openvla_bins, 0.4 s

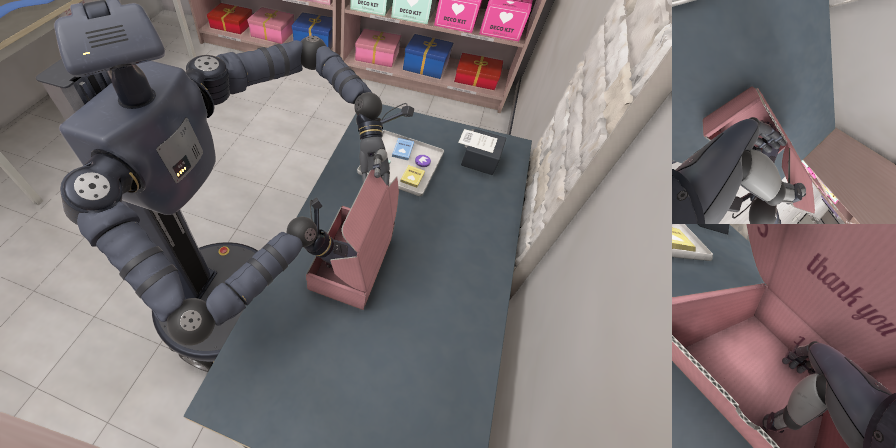R 30 116 1128, 3 52 85, 99 8 -8, 81, tips 15 -1 124, 21 95 125, 4 95 125, -13 94 122, -28 95 107. L 108 -96 1012, -11 75 -65, -29 -65 -71, 64, tips 19 -6 124, 19 -84 126, 4 -86 125, -12 -87 121, -28 -89 109. Base. Camera 987, 1 -60 -80

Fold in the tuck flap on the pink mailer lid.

128 128 128 128 128 128 175 128 129 127 128 128 128 128 128 128 128 128 128 128 128 128 125 129 140 129 160 81 168 126 127 128 130 127 128 128 128 128 128 128 128 128 128 128 128 128 128
